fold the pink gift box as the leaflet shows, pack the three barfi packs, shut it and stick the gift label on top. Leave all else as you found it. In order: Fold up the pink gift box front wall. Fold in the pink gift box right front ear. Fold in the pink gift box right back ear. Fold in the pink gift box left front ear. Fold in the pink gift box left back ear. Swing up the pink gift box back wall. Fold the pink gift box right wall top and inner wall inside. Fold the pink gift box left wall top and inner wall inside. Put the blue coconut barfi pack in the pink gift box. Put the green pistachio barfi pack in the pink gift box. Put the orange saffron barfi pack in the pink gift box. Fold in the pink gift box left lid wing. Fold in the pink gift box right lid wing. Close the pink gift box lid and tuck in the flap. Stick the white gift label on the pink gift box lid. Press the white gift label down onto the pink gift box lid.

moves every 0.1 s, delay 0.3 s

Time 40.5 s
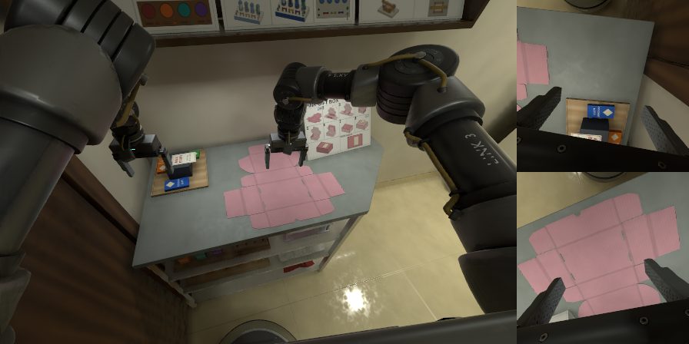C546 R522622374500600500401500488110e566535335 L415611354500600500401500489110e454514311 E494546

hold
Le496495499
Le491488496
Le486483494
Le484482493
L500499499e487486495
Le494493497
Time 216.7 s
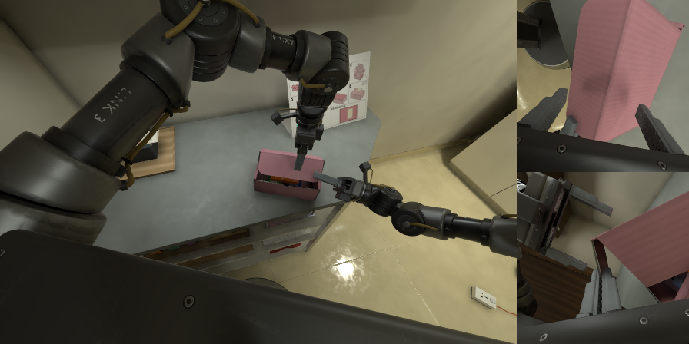C554 R542623336407488535510584554002e637588272 L531619348498600491518509598095e478529332 E511554

hold
hold
hold
hold
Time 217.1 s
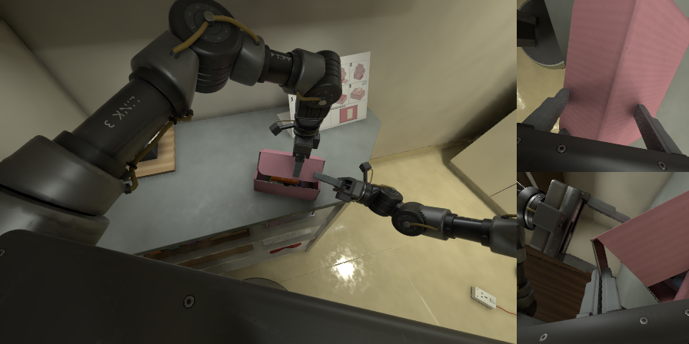C554 R542623336407489535510584553002e637588272 L531625348498600491518509598090e478533333 E511554

hold
R500499501500500500514
hold
L500501500
hold
R502500499
R516501496
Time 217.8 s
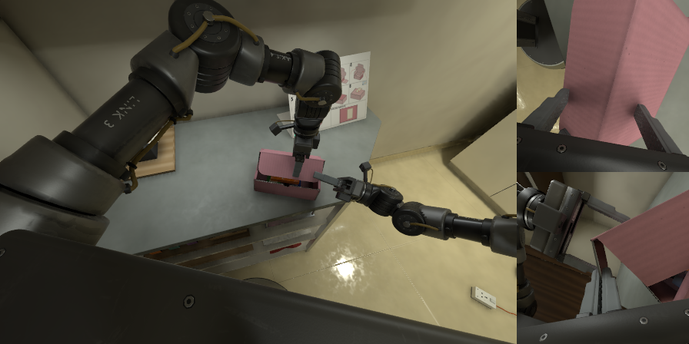C554 R542623336407489535510584553004e637587272 L531625348498600491518509598090e477533333 E511554

R532501495500501500484e512491487
R539502500496501498500e514487487
R536503508491501496500 Le501497499
R526506521483501493500
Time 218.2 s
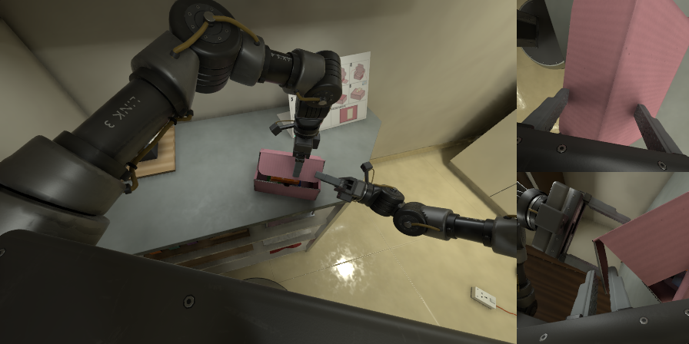C554 R544623336407489535510584553016e638587271 L531625348498600491518509598091e478533333 E511554

R517507532477502491500
R511509538474502489500
R510510539474502489500
R510510538474502489500
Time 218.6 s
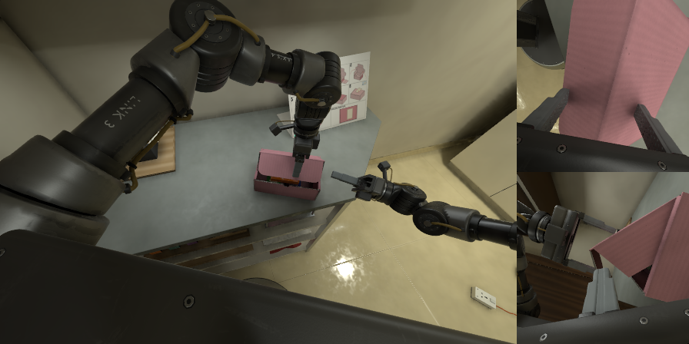C554 R558625339407498537515589543000e643581268 L531626348498600491518509598090e478533333 E511554

R508511538474503489500
R502514539474503488500
R495518539474503488500
R487522539474502488500
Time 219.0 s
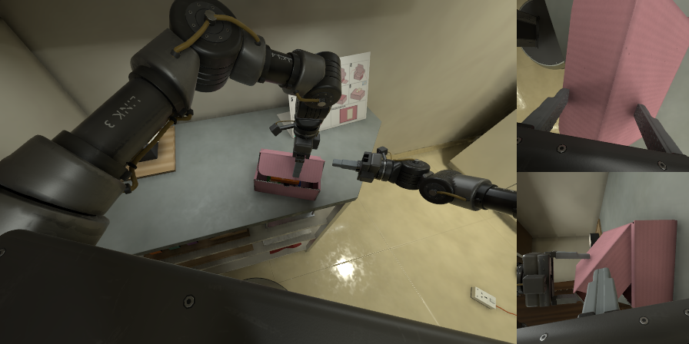C554 R563629354410525535529595508000e640572277 L531626348498600491518509598090e478533333 E511554

R481526538475502489500
R472529530480502491500
R466531519486502493500
R467528507
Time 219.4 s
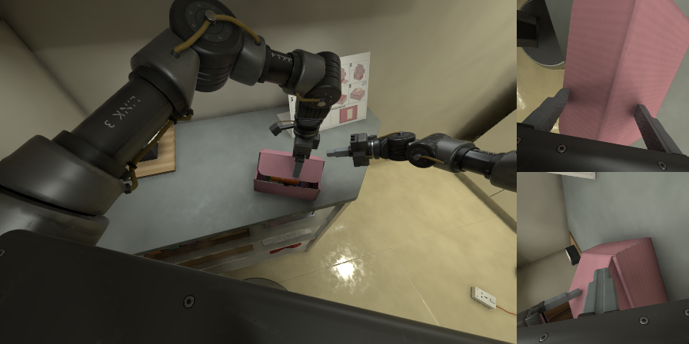C554 R562636369417549525543586474000e627566294 L531626348498600491518509598090e478533333 E511554

R474520500
R486512497
R495504499500500500500
hold
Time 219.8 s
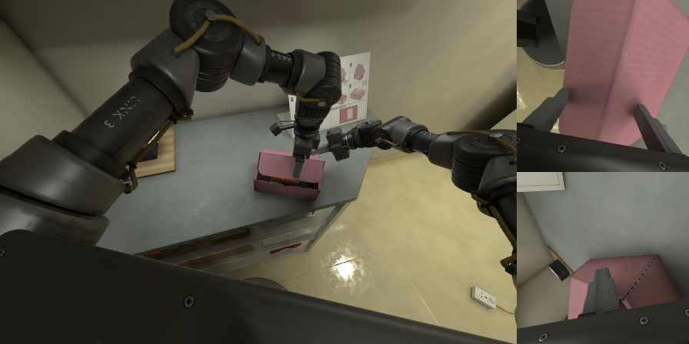C554 R550647378422561514550574456000e606571306 L531626347498600491518509598090e478533332 E511554

hold
hold
L500504503508500499490
L501506506515501497490
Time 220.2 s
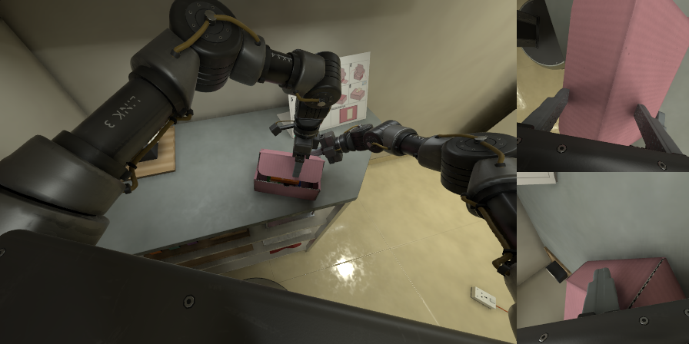C554 R546650377423562515550574455000e604573307 L531626348498600491518509598090e478533333 E511554

L501507507519500496478
L501507508520500496477
L500509504519500496500
L500511501519501497497
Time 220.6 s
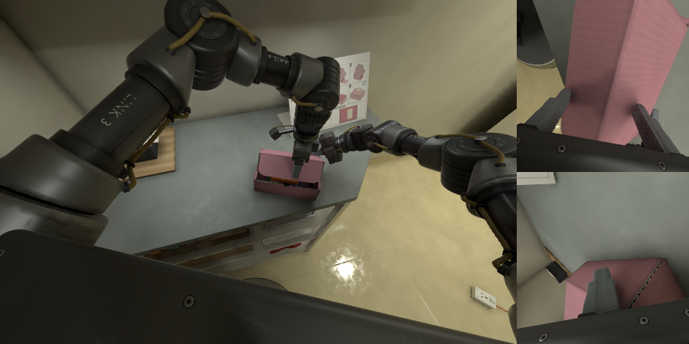C554 R546650377422561515550574456000e604573307 L531627349500600504519496598080e476532333 E511554

L499514499519500497500
L499516497519500496500
L498517493516500496500
L498517490511500498505e512520497
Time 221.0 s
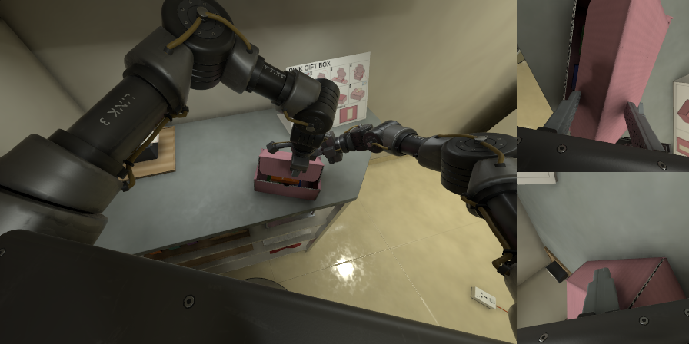C554 R546650378423561515550574456000e604573307 L531631350505595530518470594061e475532334 E511554

L498512490500500501500e500516502
L498506490489500503510
L498502492482500504500
L497503492480500504503
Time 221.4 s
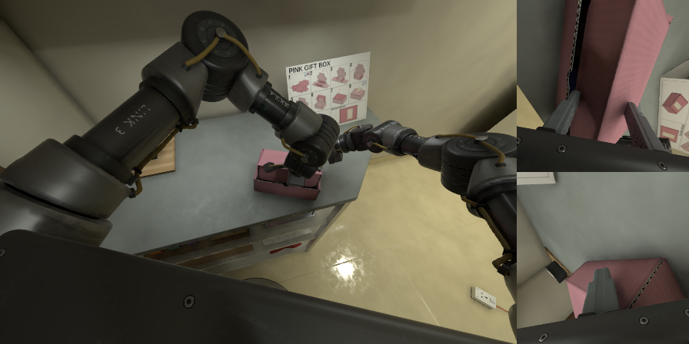C554 R546650377422561515550574455000e604572307 L530637347509588547516452586067e480537332 E511554

L498506491480500504500
L498509491481500503500
L499514493487500502500
L499516495492500502500
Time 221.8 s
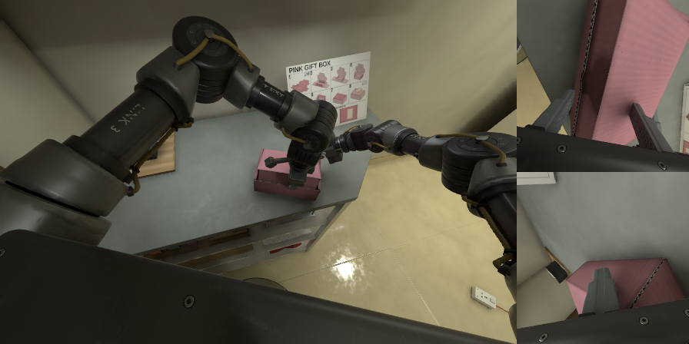C554 R546649377423561515550574455000e604572307 L530637344505596527518473595076e476539335 E511554

L499514497
L499509498
L499505499
hold
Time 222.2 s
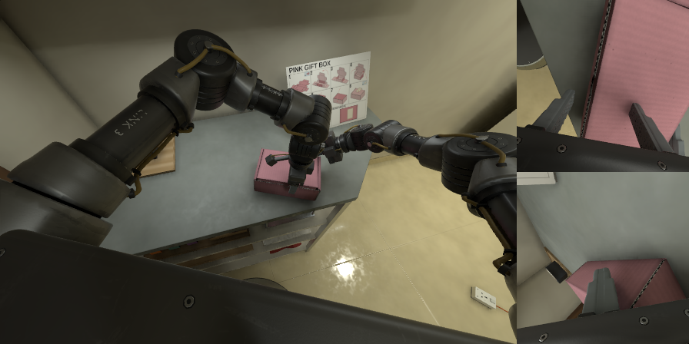C554 R546649377423562515550574455000e604572307 L530642342502599511518489598076e475544335 E511554

hold
hold
R506495500 L496483501500500500497
R513490500 L491465503e487471503
R519485499 L480457509499502498497e472463507
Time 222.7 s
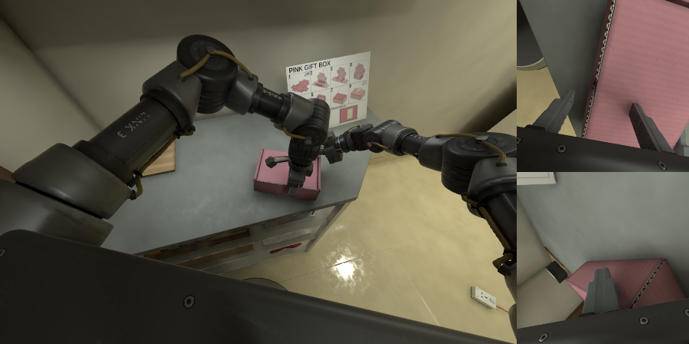C554 R546649377422561515550574456000e604572307 L529644341502599511518489598076e475546336 E511554

R519485497500500500514 L469462512498505497500e456470511
R515487496499501499500 L458470519498507496500e443478513
R510490496497503498500 L453478523498507495500e438484511
R505492496495506497500 L452483524497507495500e437487507
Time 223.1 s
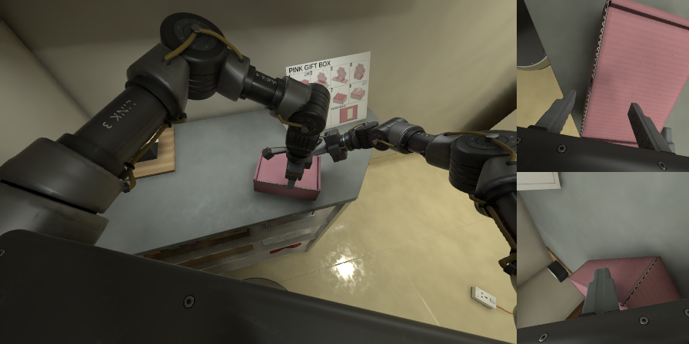C554 R550646377423561515550574456000e607570306 L526634343503599510519489598073e469537337 E511554

R504494496493509495500 L451484523497508495500
R503494495492511494500 L449486522498510498500
R504494494491511494500e507482498 L445491523499511502500
R503494494491511495500e505481499 L442496523499513506500
